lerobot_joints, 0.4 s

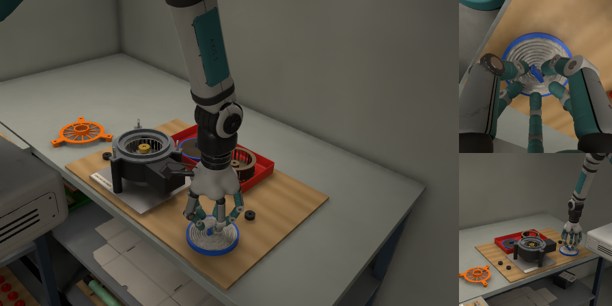R joints 14 45 117 -1 17 6, 485 -107 60, 0 0 -100, 94 -33 0, 38, tips 0 -27 146, 25 -9 146, 16 22 147, -15 22 146, -25 -8 147. Torso joints 849. Base. Camera -59 -485 652, 71 46 -53, 58 -81 7
{"j1.pos": 14.1, "j2.pos": 45.3, "j3.pos": 117.2, "j4.pos": -0.5, "j5.pos": 17.5, "j6.pos": 5.7, "grip.pos": 24, "thumb_x.pos": 0.0, "thumb_y.pos": -27.2, "thumb_z.pos": 146.4, "index_x.pos": 25.1, "index_y.pos": -8.6, "index_z.pos": 146.2, "middle_x.pos": 16.0, "middle_y.pos": 21.8, "middle_z.pos": 146.6, "ring_x.pos": -15.5, "ring_y.pos": 21.7, "ring_z.pos": 146.3, "little_x.pos": -25.4, "little_y.pos": -8.2, "little_z.pos": 146.6, "t1.pos": 848.6, "forward.pos": 0.0, "left.pos": 0.0, "turn_left.pos": 0.0}

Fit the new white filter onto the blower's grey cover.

{"j1.pos": 14.1, "j2.pos": 49.0, "j3.pos": 115.8, "j4.pos": -0.7, "j5.pos": 15.1, "j6.pos": 6.9, "grip.pos": 24, "thumb_x.pos": 0.0, "thumb_y.pos": -26.8, "thumb_z.pos": 146.2, "index_x.pos": 24.8, "index_y.pos": -8.2, "index_z.pos": 145.8, "middle_x.pos": 16.2, "middle_y.pos": 21.8, "middle_z.pos": 146.6, "ring_x.pos": -15.3, "ring_y.pos": 21.3, "ring_z.pos": 145.9, "little_x.pos": -25.8, "little_y.pos": -8.7, "little_z.pos": 147.0, "t1.pos": 848.8, "forward.pos": 0.0, "left.pos": 0.0, "turn_left.pos": 0.0}
